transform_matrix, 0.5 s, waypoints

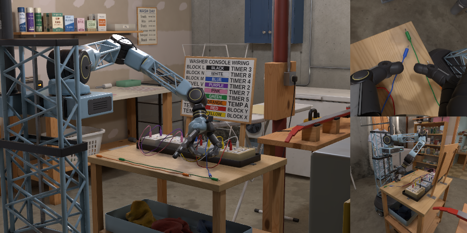R 458 -378 76, -42 -38 -82, -79 61 12, 20, tips 0 -23 158, 30 124 157, 0 21 160, -30 125 157. Base. Camera -1436 -1426 607, 83 53 -16, 53 -85 -1
matrix: -0.456 -0.786 -0.417 0.458 -0.697 0.607 -0.382 -0.378 0.553 0.117 -0.825 0.076; gripper: 0.020; thumb: 0.000 -0.023 0.158; index: 0.030 0.124 0.157; middle: 0.000 0.021 0.160; ring: -0.030 0.125 0.157
base: 0.000 0.000 0.000

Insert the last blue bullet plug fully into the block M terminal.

matrix: -0.485 -0.436 -0.758 0.435 -0.363 0.889 -0.279 -0.411 0.795 0.140 -0.590 0.032; thumb: 0.000 -0.022 0.158; index: 0.030 0.125 0.156
